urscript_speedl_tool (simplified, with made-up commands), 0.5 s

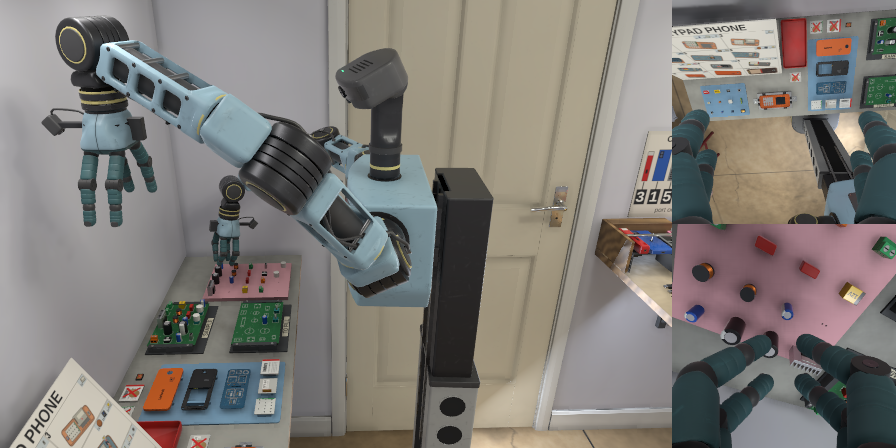R -340 730 1379, -17 98 -11, 48 -2 -88, 19, tips 18 -17 131, 19 17 132, -19 17 131, -19 -17 131. L -318 279 718, 0 100 0, 5 0 100, 112, tips 19 66 131, 19 -66 131, -19 -66 131, -19 66 131. Base. Camera 813, 0 41 91, 100 0 0

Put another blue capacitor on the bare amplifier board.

right: speedl(in_tool([-0.005, -0.139, 0.038, 0.08, 0.01, 0.33]), a=5)
right: rq_move(212)
right: set_thumb([0.000, 0.000, 0.000])
right: set_index([0.000, 0.000, 0.000])
right: set_middle([0.000, 0.000, 0.000])
right: set_ring([0.000, 0.000, 0.000])
left: speedl(in_tool([0.000, 0.001, 0.000, 0.00, 0.00, 0.00]), a=5)
left: rq_move(0)
left: set_thumb([0.000, 0.000, 0.000])
left: set_index([0.000, 0.000, 0.000])
left: set_middle([0.000, 0.000, 0.000])
left: set_ring([0.000, 0.000, 0.000])
set_base([0.000, 0.000, 0.000])
